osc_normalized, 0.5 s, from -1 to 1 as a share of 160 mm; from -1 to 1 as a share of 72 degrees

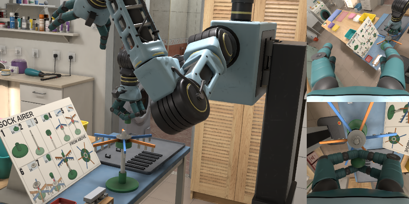R 409 30 234, 0 0 -100, 100 -9 0, 0, tips 19 -5 108, 19 6 108, -19 6 108, -19 -5 107. L 367 380 562, 68 -47 -56, -71 -62 -33, 112, tips 19 66 131, 19 -66 131, -19 -66 131, -19 66 131. Base. Camera -215 1207 614, 40 -89 -22, -91 -42 5

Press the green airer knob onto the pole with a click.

[-0.001, 0.002, 0.003, 0.000, 0.000, 0.000, 1.00, 0.000, 0.000, 0.000, 0.000, 0.000, 0.000, 0.000, 0.000, 0.000, 0.000, 0.000, 0.000, 0.000, -0.002, 0.000, 0.000, 0.000, 0.000, -1.00, 0.000, 0.000, 0.000, 0.000, 0.000, 0.000, 0.000, 0.000, 0.000, 0.000, 0.000, 0.000, 0.000, 0.000, 0.000]
